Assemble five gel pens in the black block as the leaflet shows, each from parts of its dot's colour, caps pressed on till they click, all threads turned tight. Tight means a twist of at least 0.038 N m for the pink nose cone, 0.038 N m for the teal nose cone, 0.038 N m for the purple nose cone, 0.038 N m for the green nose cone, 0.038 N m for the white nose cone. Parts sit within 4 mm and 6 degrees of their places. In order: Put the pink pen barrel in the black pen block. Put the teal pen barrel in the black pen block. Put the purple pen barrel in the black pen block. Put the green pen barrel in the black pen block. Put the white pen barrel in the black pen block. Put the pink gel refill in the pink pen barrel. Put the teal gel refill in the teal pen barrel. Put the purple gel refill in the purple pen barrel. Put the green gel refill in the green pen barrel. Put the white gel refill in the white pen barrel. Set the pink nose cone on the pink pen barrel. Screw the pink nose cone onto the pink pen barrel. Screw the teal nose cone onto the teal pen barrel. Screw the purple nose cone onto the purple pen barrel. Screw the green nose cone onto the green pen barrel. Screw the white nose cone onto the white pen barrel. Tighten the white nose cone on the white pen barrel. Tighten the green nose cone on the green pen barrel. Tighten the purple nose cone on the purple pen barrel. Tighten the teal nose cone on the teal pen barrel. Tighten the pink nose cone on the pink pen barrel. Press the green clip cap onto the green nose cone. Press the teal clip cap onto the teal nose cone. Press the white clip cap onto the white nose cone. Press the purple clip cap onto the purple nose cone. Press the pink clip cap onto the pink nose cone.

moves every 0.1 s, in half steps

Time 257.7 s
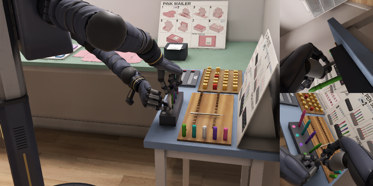C523 R522622539500600500592500539001t514539624i524555626m506555624r490542557l478541552e480547454 L521638539591526468533500594000t516463624i516443625m506455563r490458556l478459551e446604643

Rt501490500i501511500m500509501r500499506l500498504
Rt501490501i500509500m500508501l500499502
Ri499504500r500500502l500500502
Rt500498501i499500500m500501501r500500502
hold
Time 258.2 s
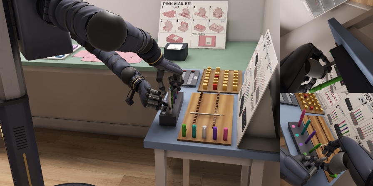C523 R522622538499600500592501539021t515529624i524565626m506565625r490541564l478539557e480547454 L521638539591526468533500594000t515462624i516443625m506455563r490458556l478459551e446604642

R500500500500484500500t500501500m500499500r500500502l501500502
R499500498500456500500r500499501
R499500498500436500500r500499501
R499500498500432500500e477500489 Le498500501
R500500500502436499500
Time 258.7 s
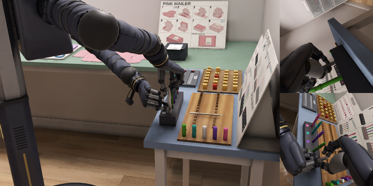C523 R522622538499600499573501568020t515529625i524564626m506564625r490540566l479539560e475546452 L521638539591526468533500594000t515462624i516443625m506455563r490458556l478459551e446604642

R503498501502440499500
R499500498500440500500
R502498499500438500500
R500500500500436500500
R499500503500432500500
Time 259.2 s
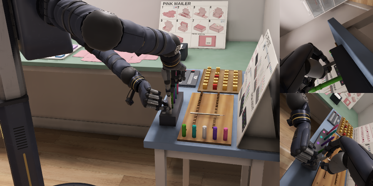C523 R522622538500600499517501599020t515529625i524564626m506564625r490540566l479539560e478546454 L521638539591526468533500594000t515462624i516443625m506455563r490458556l478459551e446604642

R501500502502420499500
R501500502503408501500
R501500502501402502500
R501500502500398500500e572506555
R500500500500396500500
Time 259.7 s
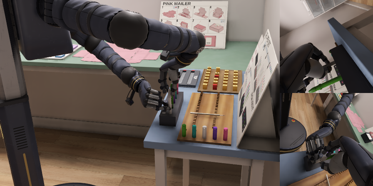C523 R523622538500600501436499577020t515529625i524564626m506564625r490540566l479539560e494549465 L521638539591526468533500594000t515462624i516443625m506455563r490458556l478459551e445604642

R500498500498398501500
R500500500497398499500e562504569
R500502500499396498500
R501500502499396498500
R500500500497398499500e540494560
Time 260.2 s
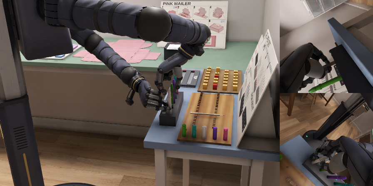C523 R523622539500600501400500490020t515529625i524564626m506564625r490540566l479539560e509550481 L521638539591526468533500594000t515462624i516443625m506455563r490458556l478459551e446604642

R500500500497398499500
R500500500497396499500 Lt505480492
R498502501497396499500
R498500501499402498500e512488521
R500500500499438498500
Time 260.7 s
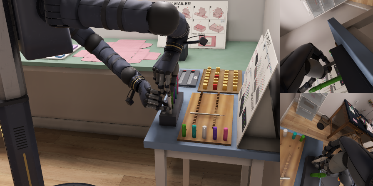C523 R523622538499600500452500413020t515529625i524564626m506564625r490540566l479539560e515548492 L521638539591526468533500594000t516462624i516443625m506455563r490458556l478459551e446604642

R501500502500478500500
R500500500500496500500
hold
R500500500
hold
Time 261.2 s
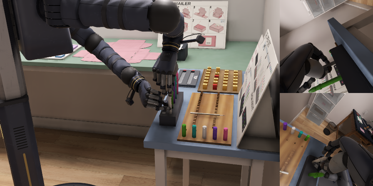C523 R523622538500600500461500408020t515529625i524564626m506564625r490540566l479539560e515547492 L521638539591526468533500594000t516462624i516443625m506455563r490458556l478459551e446604642

hold
hold
hold
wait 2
Rt500505500i500495500m500496500
R498500501i500494500m500495500
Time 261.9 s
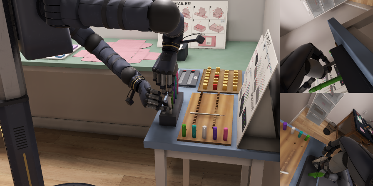C523 R523622539500600500460500408015t515531625i524562626m506562625r490540566l479539560e515547492 L521638539591526468533500594000t516462624i516443625m506455563r490458556l478459551e446604642

Rt500505500i500494500m500495500
Rt500505500i500494500m500495500
Rt500505500i500494500m500495500
Rt500505500i500493500m500495500
Rt500500499i500498499m500495500
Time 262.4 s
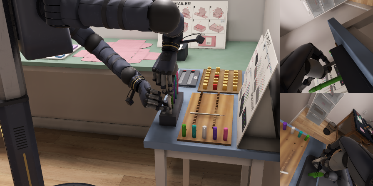C523 R522622539500600500460500408003t515536625i525554627m506555626r490540566l479539560e515548492 L521638539591526468533500594000t516462624i516443625m506455563r490458556l478459551e446604642

Rt500504498i499497498m500499499
Rt501509497i499496498m500498498r500500499l500500499
Rt501514496i498494498m500497497r500500497l500500497
R500498500500508500500m500495497
R500500500500544500500i498493497r500500497
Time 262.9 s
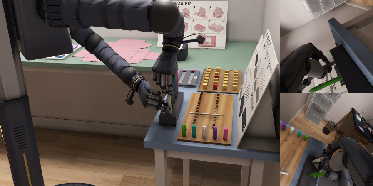C523 R523622539500600500454500411001t515539624i524554626m506555625r490540563l479539557e515548492 L521638539591526468533500594000t516462624i516443625m506455563r490458556l478459551e446604642

R500500500500582500500r500500497l501501498
R499500498500598500500l501501498
R501500497500602500500r500500497l501501498e482502466
R499500498500602500500i499495499r500500497l500500498
R500498500500602500500
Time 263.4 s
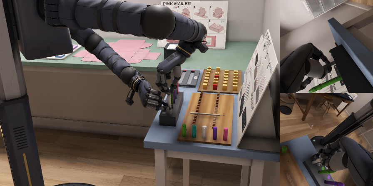C523 R523622539500600499401500485000t514539624i524552625m506556625r490540559l479540554e511549485 L521638539591526468533500594000t516462624i516443625m506455563r490458556l478459551e446604642

R499500498502602499500r500501497l500500498
R499500498502600499500e452494436
R497500499502600499500
R497498499500602500500i498496498r499501499l500501499
R497498499500602500500
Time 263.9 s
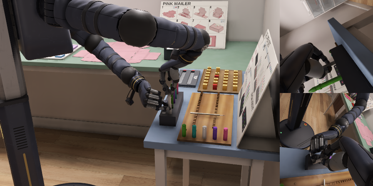C523 R523622538499600499432500573000t514539624i524552625m506556625r490541557l479541552e498549468 L521638539591526468533500594000t516463624i516443625m506455563r490458556l478459551e445604642

R498500501501602497500
R496500501501602497500t503511496m499494497r500501499l500501499
R496500499501598497500
R496498501501584497500
R496498501500572500500
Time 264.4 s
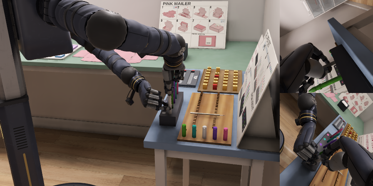C523 R522622538500600499514501599000t514539624i524552625m505556625r490542556l478542551e480546454 L521638539591526468533499594000t516463624i516443625m506455563r490458556l478459551e446604642

R499500503500566500500
R499500503500562500500
R498498501500560500500
R498500501500560500500
R498500501500562500500
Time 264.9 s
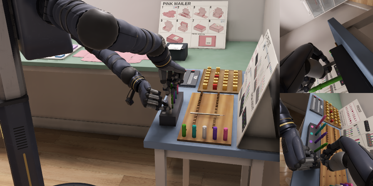C523 R522622538499600499566501575000t514539624i524552625m505555625r490542556l478542551e475545452 L521638539591526468533500594000t516463624i516443625m506455563r490458556l478459551e445604642

R499500503500568500500
R501500502499572498500
R503498501499556498500t501505499i499497499m500497499
R503498501500526500500t499500500i500500501m500499500
R500500500500506500500t500498500i500502500m500502500
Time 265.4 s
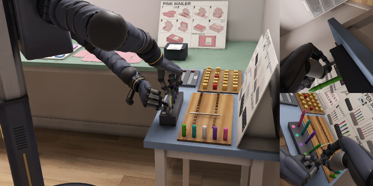C523 R522622539500600500592500539001t514538624i524553626m505556625r490542556l478542551e480547455 L521638539591526468533500594000t516463624i516443625m506455563r490458556l478459551e446604642

Rt501498500i500503500m500503500
Rt501497500i500505500m500504500
Rt501493500i500512500m500508500r500499502l500499501
Ri500510499m500507500r500497503l501498505
Ri500506499m501504500r500498506l500498503
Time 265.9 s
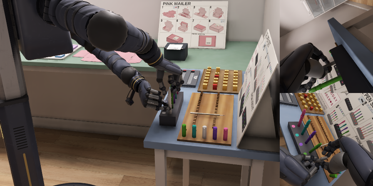C523 R522622538500600500592500539018t515531624i524564625m505565625r490540558l478541554e480547455 L521638539591526468533500594000t516462624i516443625m506455563r490458556l478459551e445604642

Rl501498505
Rr500500503l501499504
R500500500500484500500r500500502l501499504
R500500500500456500500r500500502l500500502
R499500498500436500500r500500502l500500502e468494486
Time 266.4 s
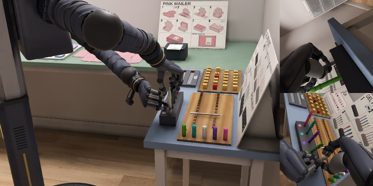C523 R522622538499600499581501558020t515530624i524564625m506565625r490540564l479539559e478546453 L521638539591526468533500594000t516462624i516443625m506455563r490458556l478459551e445604642

R499498498500432500500r500500502
R502498499500436500500r500500502
R502500499502440499500
R500500500502440499500
R500498500500438500500
